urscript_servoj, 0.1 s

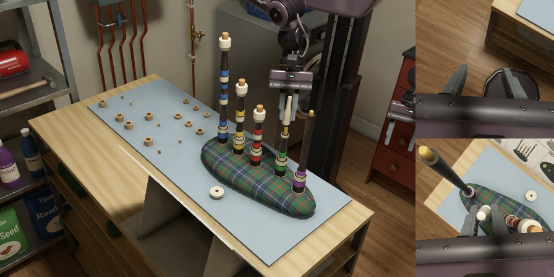R joints 82 10 -95 88 -62 -28 131, 526 101 280, 41 24 -88, 51 -86 0, 19. L joints 60 98 -124 131 -8 -38 100, 260 353 141, 34 6 -94, 18 -98 0, 56. Torso joints 929. Base. Camera 1388 502 903, -63 -49 -60, -61 79 0
servoj([1.4395, 0.1693, -1.6574, 1.5403, -1.0845, -0.4850, 2.2855]) # right
rq_move(210) # right
servoj([1.0556, 1.7035, -2.1631, 2.2826, -0.1417, -0.6661, 1.7436]) # left
rq_move(125) # left
set_torso([0.929])
set_base([0.000, 0.000, 0.0000])

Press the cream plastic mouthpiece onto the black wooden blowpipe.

servoj([1.4370, 0.1587, -1.6576, 1.5192, -1.0750, -0.4834, 2.2729]) # right
rq_move(255) # right
servoj([1.0551, 1.7035, -2.1637, 2.2835, -0.1405, -0.6671, 1.7429]) # left
